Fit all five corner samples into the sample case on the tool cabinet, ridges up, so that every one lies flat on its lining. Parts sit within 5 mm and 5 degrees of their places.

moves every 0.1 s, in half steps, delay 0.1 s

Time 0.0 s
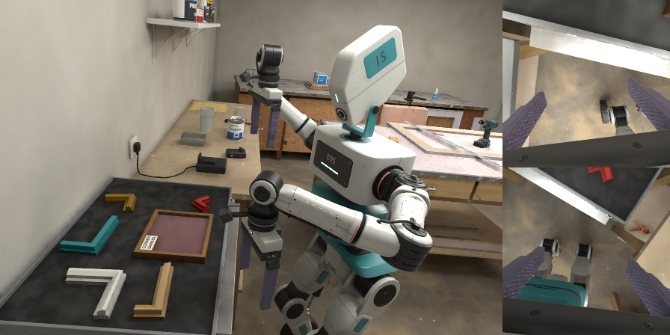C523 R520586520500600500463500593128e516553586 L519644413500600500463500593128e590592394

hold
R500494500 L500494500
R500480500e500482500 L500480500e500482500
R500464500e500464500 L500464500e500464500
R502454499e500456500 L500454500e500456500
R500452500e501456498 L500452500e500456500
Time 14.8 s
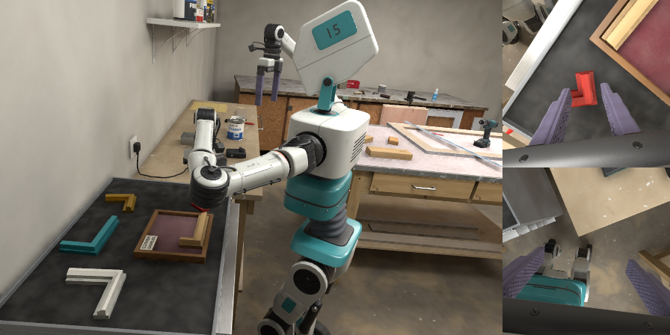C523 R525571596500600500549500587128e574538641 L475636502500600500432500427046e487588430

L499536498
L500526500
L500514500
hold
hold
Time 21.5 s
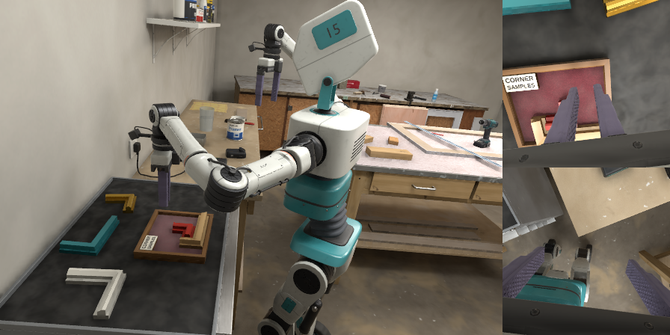C523 R525571596500600500549500587128e574538641 L445626478501600500493500600038e489586428

L399504576499490502500e427490595
L396506575499488502500e438482598
L396514573499488504500e446486604
L403526569499490504500
L429534549
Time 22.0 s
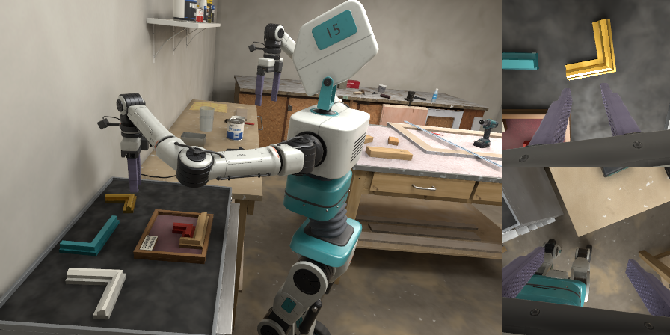C523 R525571596500600500549500587128e574538641 L417628498502600500482500598046e472583457

L456536529499496504500
L478524510
hold
L498502499
hold
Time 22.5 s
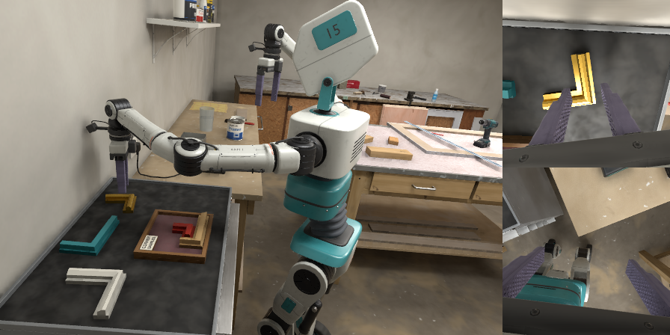C523 R525571596500600500549500587128e574538641 L409634504500600500480500598046e470584464

L500504500
L499522498
L498538499500502500500
L498538499
L500528500
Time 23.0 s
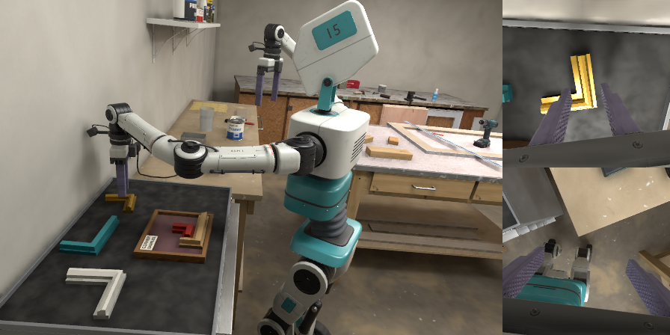C523 R525571596500600500549500587128e574538641 L409640503500600500481500598046e471587463

L500514500
hold
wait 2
L500500500500500500460
L500500500500500500460
L500500500500500500460
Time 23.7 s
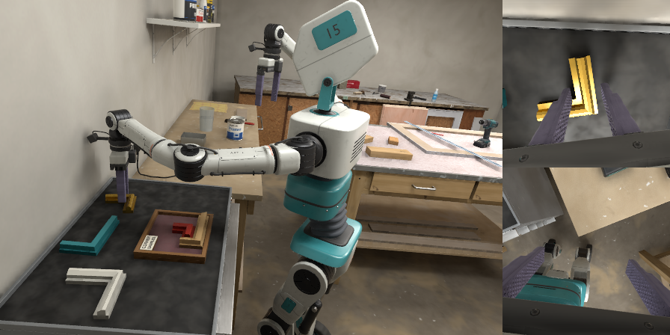C523 R525571596500600500549500587128e574538641 L409643503500600500481500598038e471587462

L500500500500500500462
hold
hold
L500488500
L500466500
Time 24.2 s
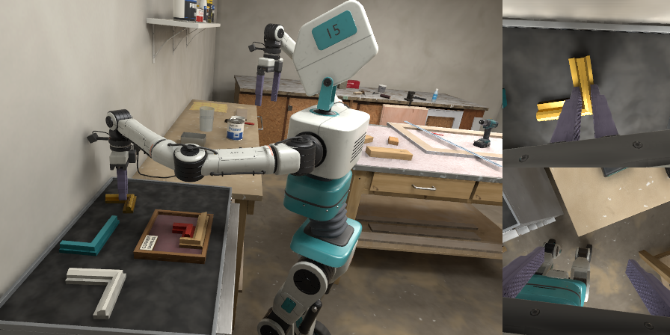C523 R525571596500600500549500587128e574538641 L409642503500600500481500598015e471587462

L501446502
L501436502
L500450500
L500478500
hold
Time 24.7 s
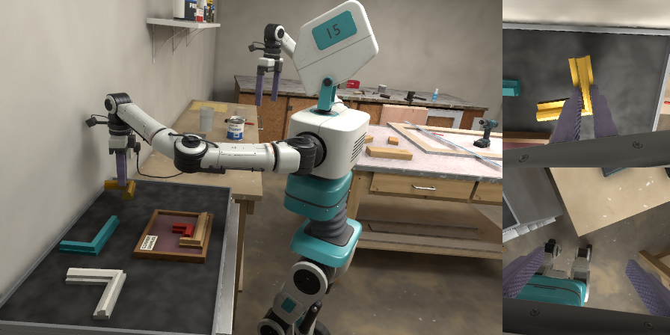C523 R525571596500600500549500587128e574538641 L409629504500600500481500598015e470582464

hold
L512492484500480500500
L530484467500458500500
L549484447502432499500
L565488430502412499500e536502400
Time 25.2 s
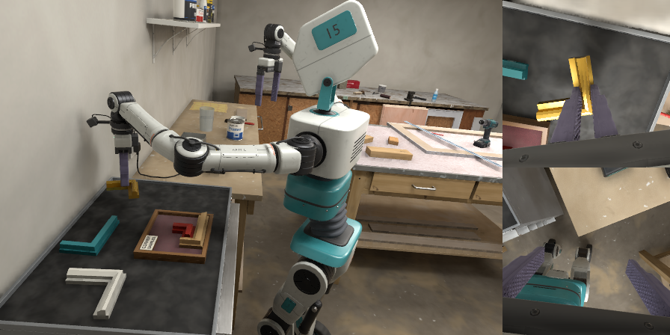C523 R525571596500600500549500587128e574538641 L415627497499600500452500588015e473583454

L572492422501402498500e546496398
L573496421501398496500
L573498421501398496500
L573498421501400498500
L573500421501400498500
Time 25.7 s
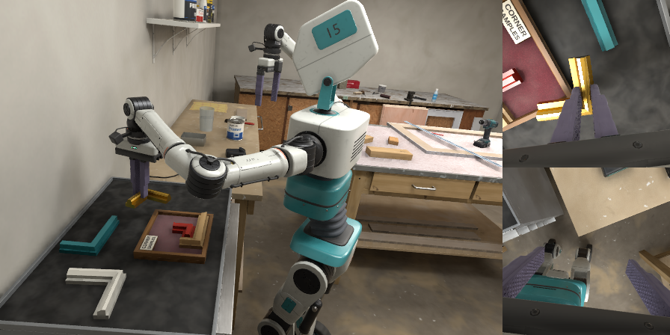C523 R525571596500600500549500587128e574538641 L435626475499600500401499511015e489582428

L573500421501398498500
L572500424501398498500
L572500424499400498500
L573502421499400498500
L572504422501398498500e598484456
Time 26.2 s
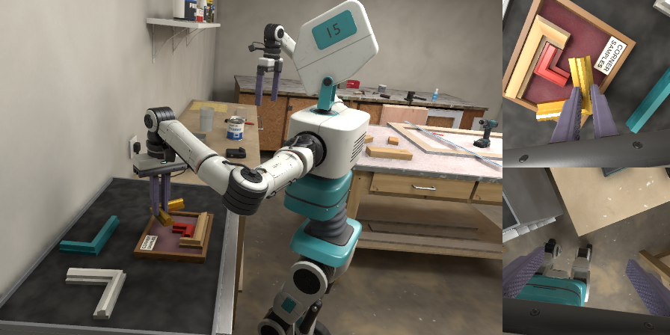C523 R525571596500600500549500587128e574538641 L455626454499600500435499424015e514579410

L572510422501398498500e606488462
L567516427499406498500e600492472
L546520450499436498500
L523524477500468500500
L508516492
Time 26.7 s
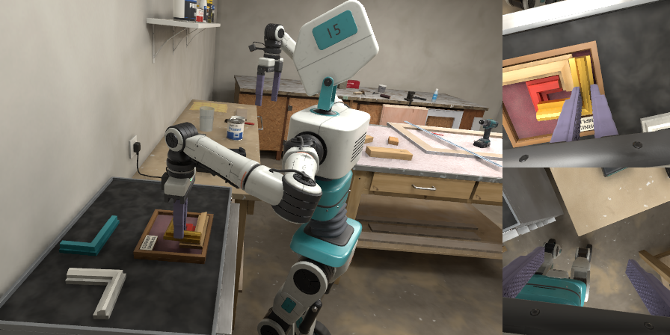C523 R525570596500600500549500587128e574538641 L470630438500600500498500400015e534576404

L501504498500498500500
hold
hold
L500516500
L498530501
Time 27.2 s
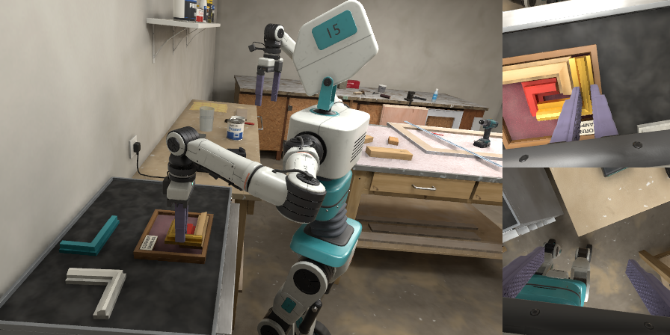C523 R525571596500600500549500587128e574538641 L470633438500600500501500400015e537576404

L498528499
L500522500500500500500
L500518500
L500516500
L500510500
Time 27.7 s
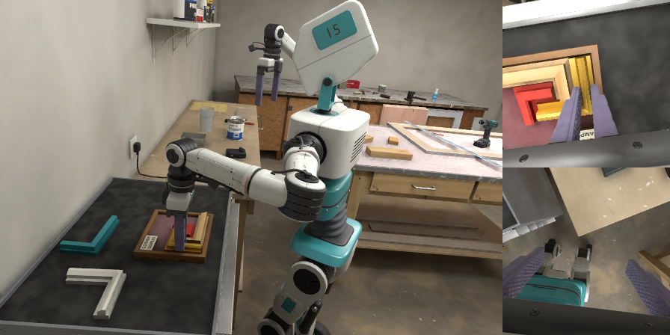C523 R525571596500600500549500587128e574538641 L470639438500600500501500400015e537575404

hold
hold
L500500500500500500514
L500500500500500500506
hold
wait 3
